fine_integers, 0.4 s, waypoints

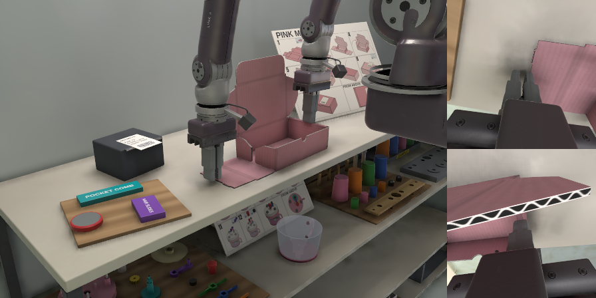R 437 -84 72, 0 7 -100, 2 -100 -7, 0. L 432 253 24, 0 4 -100, 1 -100 -4, 8. Base. Camera -221 797 404, 70 -62 -36, -67 -74 -3
43663,-8384,7249,-30735,-382,8,0,43249,25306,2353,-31026,-160,-70,800,0,0,0

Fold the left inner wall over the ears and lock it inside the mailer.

43645,-8478,6410,-30729,-361,64,0,43330,25419,988,-30953,-150,-91,900,-4,-3,3
